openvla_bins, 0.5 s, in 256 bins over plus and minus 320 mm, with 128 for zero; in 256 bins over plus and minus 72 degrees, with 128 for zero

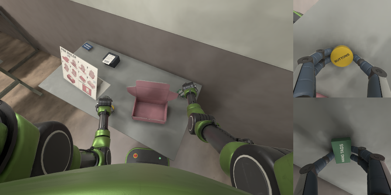R 308 -44 1093, -17 27 95, -76 57 -30, 37, tips 0 -27 145, 12 28 147, -12 27 147. L -296 87 1028, 0 46 89, -42 -81 42, 50, tips 0 34 146, 12 -33 147, -12 -33 147. Base. Camera 970, 0 -46 -89

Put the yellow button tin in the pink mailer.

123 140 97 128 125 135 44 128 128 128 128 128 128 128 128 128 129 121 115 128 128 128 66 128 124 127 128 131 127 128 131 127 128 128 128
